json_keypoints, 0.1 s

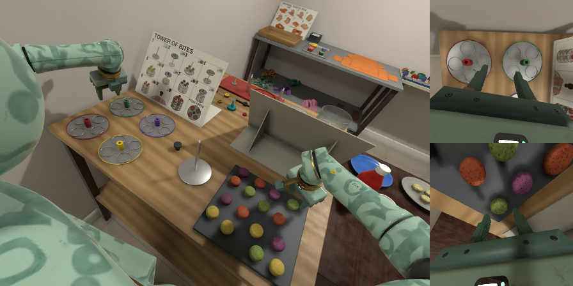R 538 -417 60, 18 -18 -97, 72 70 0, 49. L 628 369 123, 16 37 -91, 91 -42 -1, 57. Base. Camera 98 -188 605, 70 13 -70, 34 -93 16
{"right": {"points": [516.3, -395.0, 175.8, 513.6, -440.9, 59.8, 562.9, -392.8, 60.0]}, "left": {"points": [608.9, 324.9, 232.8, 663.4, 353.0, 122.7, 593.6, 385.4, 123.3]}, "base": [0.0, 0.0, 0.000]}

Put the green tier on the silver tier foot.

{"right": {"points": [516.4, -394.9, 175.9, 513.6, -440.8, 59.8, 562.9, -392.6, 60.0]}, "left": {"points": [618.2, 322.6, 221.3, 677.9, 345.2, 113.2, 616.5, 386.4, 113.2]}, "base": [0.2, 0.1, 0.000]}
